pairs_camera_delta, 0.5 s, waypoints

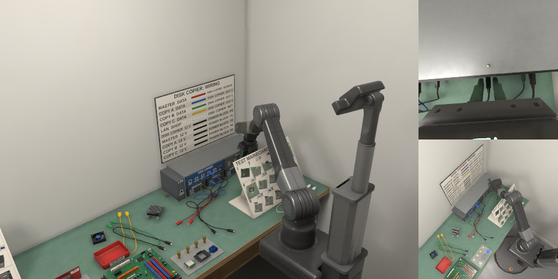R 202 101 2219, -18 73 66, 76 -32 57, 20. Base. Camera 1189, -4 -90 -44

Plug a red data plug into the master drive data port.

position x=-1 y=+9 z=-63 rotation rx=-0.4 ry=-7.7 rz=-3.7 grip=+6 | base forward=+0 left=+0 turn_left=+0.0
